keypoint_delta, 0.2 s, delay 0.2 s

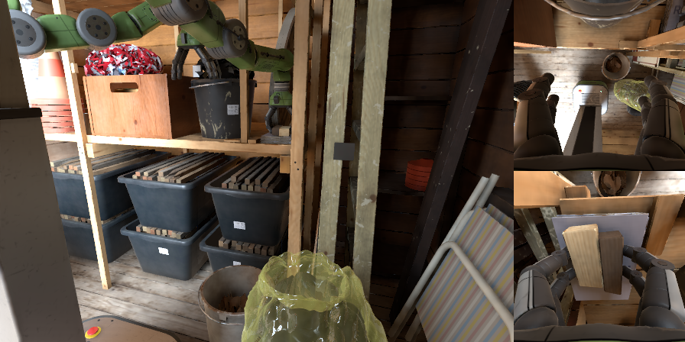R 100 129 1106, 2 100 6, -95 0 31, 65, tips 18 -44 147, 18 37 146, -18 40 146, -18 -41 146. L -224 -73 1042, 3 99 12, 95 1 -30, 126, tips 18 74 147, 18 -74 147, -18 -74 147, -18 74 147. Camera 1022, 0 26 96, 100 0 0

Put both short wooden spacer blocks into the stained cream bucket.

R498491498486500506515499496t500521497i500471493m500471494r500532493 L500500500
